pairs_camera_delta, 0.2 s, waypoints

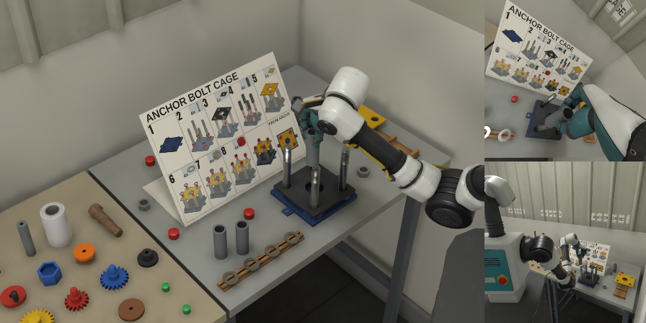R 159 -55 1540, 2 75 66, -38 -60 70, 23, tips 17 30 125, 21 69 126, 4 67 126, -10 41 66, -22 39 60. Base. Camera 1237, -2 -75 -66

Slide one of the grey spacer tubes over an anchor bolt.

position x=+12 y=+1 z=+5 rotation rx=-0.7 ry=+0.2 rz=-0.2 grip=-15 thumb thumb_x=+0 thumb_y=+16 thumb_z=-4 index index_x=+0 index_y=-7 index_z=-2 middle middle_x=+0 middle_y=-8 middle_z=-3 ring ring_x=+0 ring_y=+0 ring_z=-1 little little_x=+1 little_y=+0 little_z=+0 | base forward=+0 left=+0 turn_left=+0.0
